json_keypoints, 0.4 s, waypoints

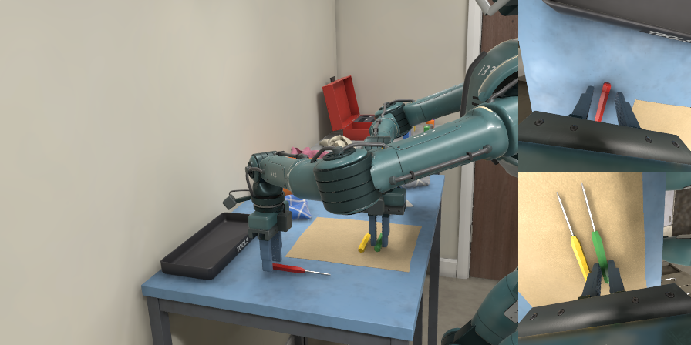R 323 28 21, -1 1 -100, -100 0 1, 14. L 524 181 20, 1 0 -100, -5 -100 0, 39. Base. Camera 142 1076 499, 39 -88 -28, -92 -39 -7
{"right": {"points": [324.1, 27.4, 141.5, 340.1, 28.3, 21.3, 306.4, 28.4, 21.6]}, "left": {"points": [523.0, 181.2, 140.3, 522.5, 152.0, 20.2, 525.3, 210.8, 20.4]}, "base": [0.0, 0.0, 0.000]}

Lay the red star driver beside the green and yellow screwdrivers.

{"right": {"points": [326.3, 26.8, 140.2, 340.7, 27.7, 20.1, 310.3, 27.7, 20.4]}, "left": {"points": [522.5, 181.4, 136.2, 522.2, 152.2, 16.1, 524.8, 210.9, 16.2]}}
